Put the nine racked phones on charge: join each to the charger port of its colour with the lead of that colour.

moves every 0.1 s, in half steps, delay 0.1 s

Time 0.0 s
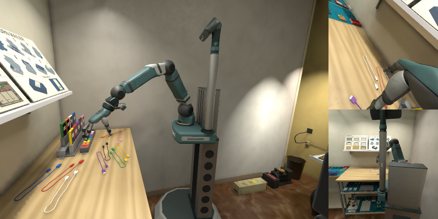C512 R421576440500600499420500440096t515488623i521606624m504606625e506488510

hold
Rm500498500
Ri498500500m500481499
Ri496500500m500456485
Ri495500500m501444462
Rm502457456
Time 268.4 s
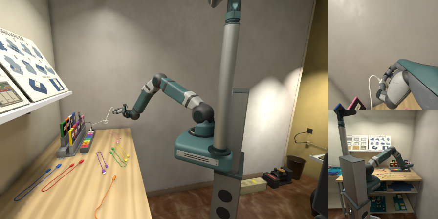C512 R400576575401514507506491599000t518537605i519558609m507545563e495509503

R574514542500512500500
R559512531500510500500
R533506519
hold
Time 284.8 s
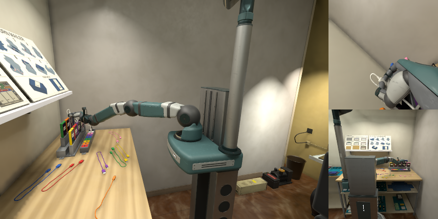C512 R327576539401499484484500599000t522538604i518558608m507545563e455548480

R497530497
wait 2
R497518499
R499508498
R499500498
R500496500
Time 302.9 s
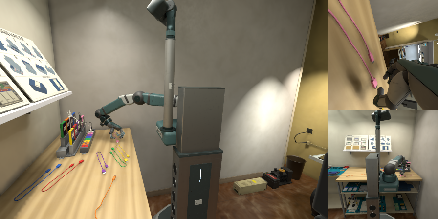C512 R417621537519584449594500535015t517526607i517568608m506544575e460541528

R498526507497500499500t500501500i500499500m500500499
R500522504t500503499i500497499m500500498
R501520502t500502500i500498500m500500501
R500518500t500501500
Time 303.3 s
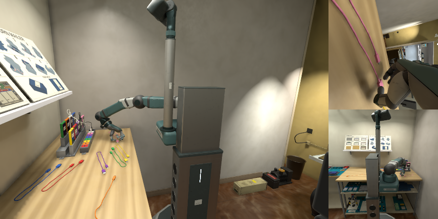C512 R416625538520583448594500535012t517528606i517566607m506544573e460546529

R500510500t500501500
Ri500498500
Rt501502499i501496499m500500497
Rt501503499
Ri501496499m500500497
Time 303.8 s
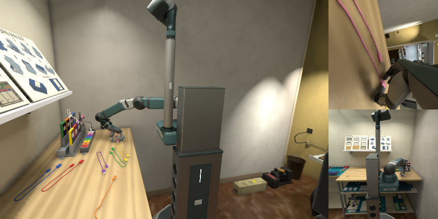C512 R416627537520583448594500535009t517530605i518564607m506544572e460548529

Ri500497500m500500497
Rt500502500m500500497
Ri500498500m500500497
Rt500502500i500497500m500500497
Rm500500497
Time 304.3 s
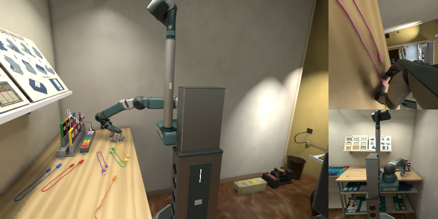C512 R416627538520583448594500535005t517533605i518562606m506544567e460548529

R500500500t501502500m500500497
Ri501497500m500500497
R500500500t501503499i501496499m500501498
Ri500497499
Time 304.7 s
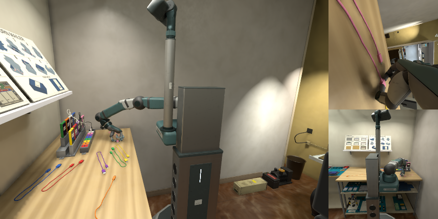C512 R416626538520583448594500535004t518533605i519561607m506544564e460548529

hold
Rt500501500i500498500
Rm500500502
Ri500499500m500500503
Ri500498500
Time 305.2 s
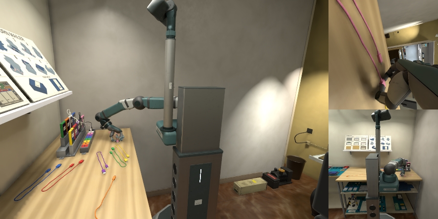C512 R416626538520583448594500535004t518533606i518561607m506544564e460548529

Ri500498499
R500488500t500504498i501495498
R500466500t501508496i502492496
R501442502496498501500t500507497i501493497m500500498
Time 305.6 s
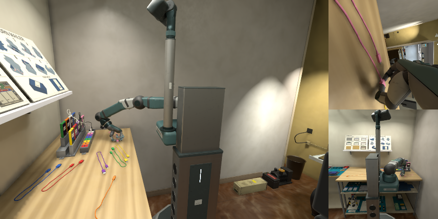C512 R416625538520583448594500535004t518533606i518560607m506544566e460547529

R502426506495496504500t500504498i500495498m500500497
R507416512490492513500i500495498
R511406522483486522500
R513398527479478528500t501505498
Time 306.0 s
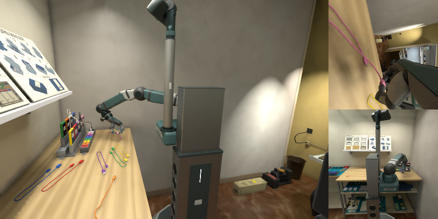C512 R417606540516580443591511541004t518533606i518560607m506544563e464526531

R511398528476472533500t501506497i502493496
R506406528477468535500t501508497i502492496
R502416527480464536500t501509496i502491495
R497426525482462537500t501510495i501490495
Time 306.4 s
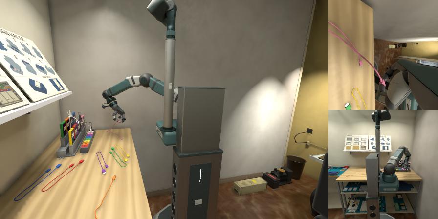C512 R419587545511574434576537554004t518533606i519560607m506544563e471509532

R492432523487460537500t501512494i501489494
R489438521489458537500
R488444520492456533500t501510495i502490495m500501499
R488446520493456533500t500507497i501493497
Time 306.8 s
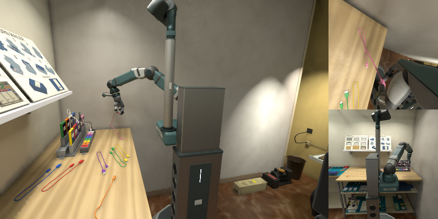C512 R416571551513570430538562569004t518533606i518560607m506545563e482495532

R488446520498454533500t500505497i501495497
R488446520500452532500t500504498
R488446520503452529500
R488446520505452528500t500506498i501494497
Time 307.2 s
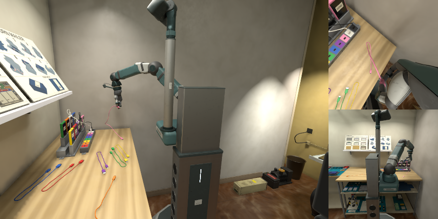C512 R414561555519573434502567574005t518533606i518560607m506545562e487489531

R490446519508452527500t500504498i501495498
R490446519510452526500t500505498
R489446517512452525500t500506497i501493497
R489446517516450524500t501508497i502492496
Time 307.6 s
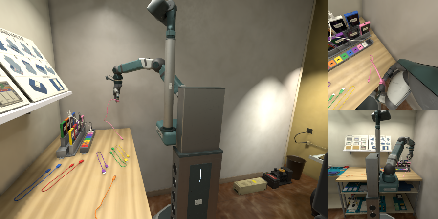C512 R412550559526581447462559572005t518533606i518560607m506545562e492484530

R491446516518450523500t501509496i502491495
R493448516519452522500t501510495i502490494
R493448516521452520500t501511494i502489493
R493448516524452518500
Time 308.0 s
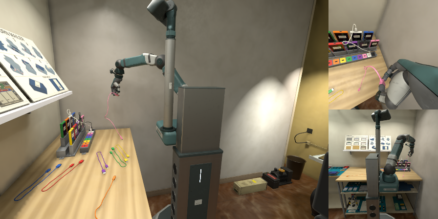C512 R410537564527592472426538556004t518533606i519560607m506545562e500477527

R492448514526454518500t501511495i502489494
R492448514528454517500t501512495i501488494
R495448515530456516500t501513494i501488493
R495450515531456514500
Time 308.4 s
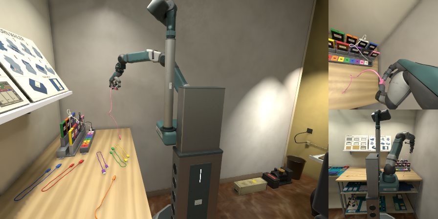C512 R408526569519598501407518532004t518534606i519560608m506545562e506473524

R495450515533458513500t501511495i501489494
R496450517537458513500t501509496i501490495
R498450516539460513500t501508496i501491495
R498454516539464511500t501507497i501493496
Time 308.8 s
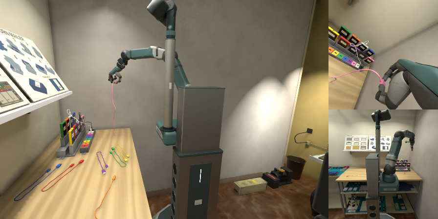C512 R407517573507596527400505508004t517533606i518560608m506545562e511471521

R497456514538466509500t501505498i501494497
R497462514534472506500
R500470511528478506500
R501482508519486503500
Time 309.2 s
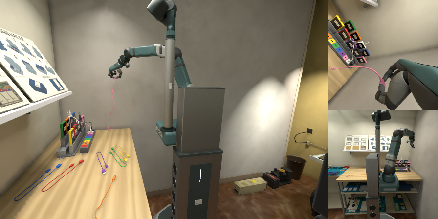C512 R406507577491584554401500483005t518533606i518560608m506545562e518468518

R500492504
hold
R500500500
hold
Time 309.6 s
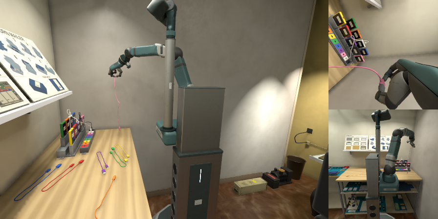C512 R405506578489582556402500481005t518533606i518560608m506545562e518468518

hold
hold
hold
hold
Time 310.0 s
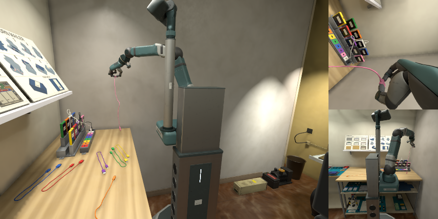C512 R405506578489582556402500481005t518533606i518560608m506545562e518468518

hold
hold
hold
hold
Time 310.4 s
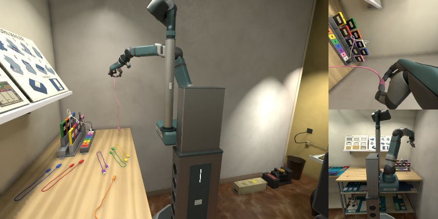C512 R405506578489582556402500481005t518533606i518560608m506545562e518468518

hold
hold
hold
hold
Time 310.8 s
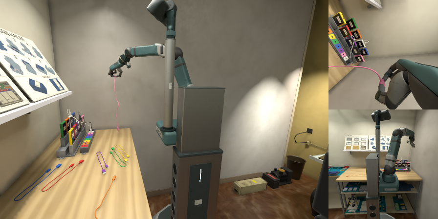C512 R405506578489582556402500481005t518533606i518560608m506545562e518468518

hold
hold
hold
hold
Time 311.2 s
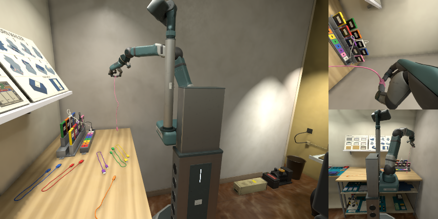C512 R405506578489582556402500481005t518533606i518560608m506545562e518468518

hold
hold
hold
hold
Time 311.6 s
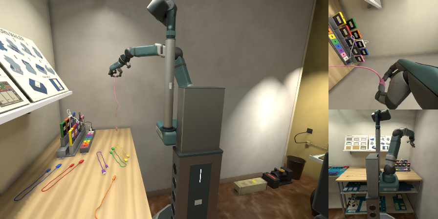C512 R405506578489582556402500481005t518533606i518560608m506545562e518468518

hold
B499500500
B492500500
B479500501
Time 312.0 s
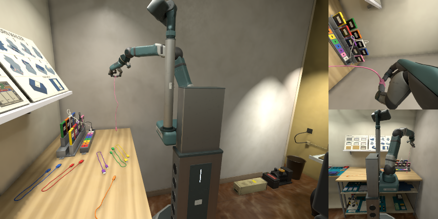C512 R405506577489582556402500481005t518533606i518560608m506545562e518468518

B464500502
B452500503
B445500504
B442500504
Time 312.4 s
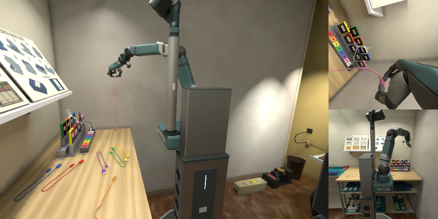C512 R410506557489582556402500480005t518533606i518560608m506545562e523468498

B442500504
B447500503
B457500503
B469500502
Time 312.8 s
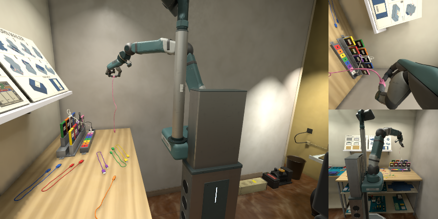C512 R415505533488582556402500479005t518533606i518560608m506545562e528467476

B484500501
hold
hold
hold
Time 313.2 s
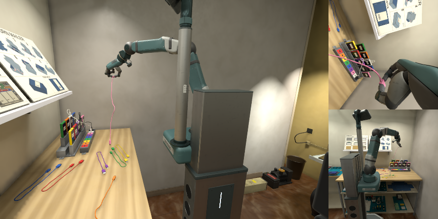C512 R415506529488582556402500479005t518533606i518560608m506545562e529467472

hold
hold
hold
hold
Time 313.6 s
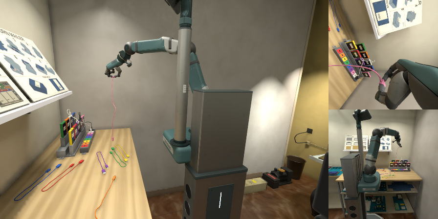C512 R415506530488582556402500479005t518533606i518560608m506545562e529468472

hold
hold
hold
hold
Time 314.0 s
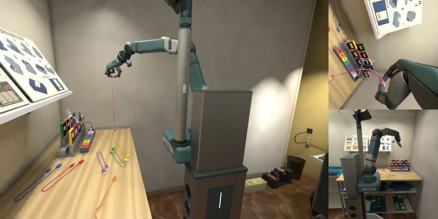C512 R415506530488582556402500479005t518533606i518560608m506545562e529468472

hold
hold
hold
hold
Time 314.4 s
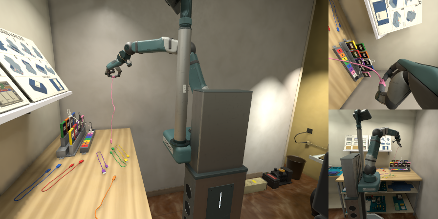C512 R415506530488582556402500479005t518533606i518560608m506545562e529468472

hold
R495500521501504502500
R491500544501508504500
R486502565502510506500
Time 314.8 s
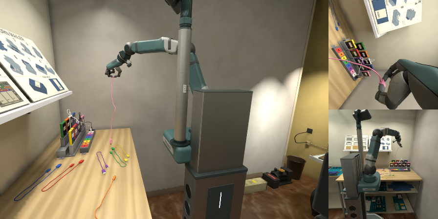C512 R415506533489582556402499481005t518533606i518560608m506545562e528468473

R485502580502512506500
R486500595503514508500t499506497i501493496
R488502605503514509500t500507497i502492495
R491502608505514509500t500509496i502491494
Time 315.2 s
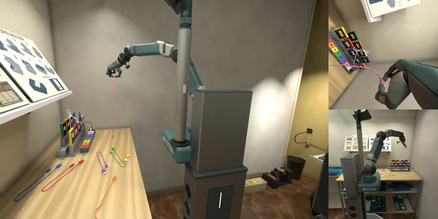C512 R411506553490580559401494492005t517533606i518560608m506545562e519473482

R496500610505514507500t500510496i502489494
R500500611505516507500t501511495i502488493
R503502612505516509500t501513494
R508502608505514509500
